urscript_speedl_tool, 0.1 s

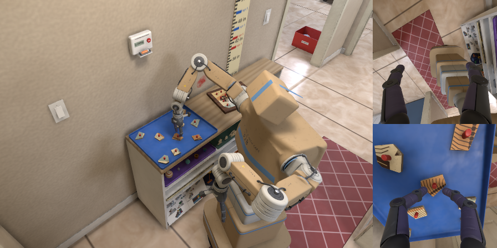R -36 1232 1169, 0 100 0, 44 0 -90, 31, tips 0 -24 146, 0 23 147. L 150 1105 605, -1 100 0, -31 0 95, 126, tips 0 75 146, 0 -74 147. Base. Camera 1286, 1 70 71, 100 -1 0

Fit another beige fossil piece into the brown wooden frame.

speedl(in_tool([-0.001, -0.001, 0.058, 0.00, 0.00, 0.00]), a=5) # right
rq_move(214) # right
set_thumb([0.000, 0.000, 0.000]) # right
set_index([0.000, 0.000, 0.000]) # right
speedl(in_tool([0.000, 0.000, 0.000, 0.00, 0.00, 0.00]), a=5) # left
rq_move(0) # left
set_thumb([0.000, 0.000, 0.000]) # left
set_index([0.000, 0.000, 0.000]) # left
set_base([0.000, 0.000, 0.00])
